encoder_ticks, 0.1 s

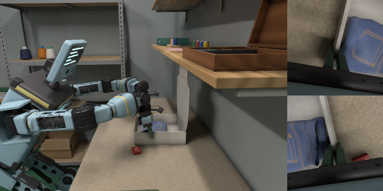R joints 134 19 -93 63 -94 84 -134, 701 -136 57, 24 -1 -97, -1 -100 1, 9. L joints 133 16 -90 61 84 -85 45, 703 123 58, 24 0 -97, -1 -100 -1, 9. Torso joints 257. Base. Camera 650 -1147 561, 1 96 -27, 100 -2 -1
3574,2259,995,2768,984,3001,521,9,3558,2236,1028,2746,3007,1080,2555,9,257,0,0,2048

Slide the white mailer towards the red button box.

3588,2291,982,2852,995,2995,569,0,3573,2270,1010,2833,3023,1085,2608,0,255,0,0,2048
